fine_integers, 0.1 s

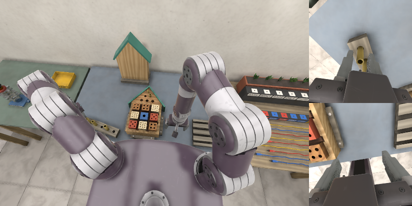R 298 -81 978, 0 0 -100, 0 -100 0, 94. L 325 525 909, 0 0 -100, 71 -70 0, 33. Base. Camera 8 10 1760, 49 5 -87, 11 -99 0
29838,-8123,97752,31409,-31,4,9352,32458,52545,90858,-28966,-12055,-5,3337,0,0,0

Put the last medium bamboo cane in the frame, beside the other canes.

29851,-8158,97741,31420,-33,0,9353,32460,52524,90936,-28970,-12057,14,37,-3,13,2
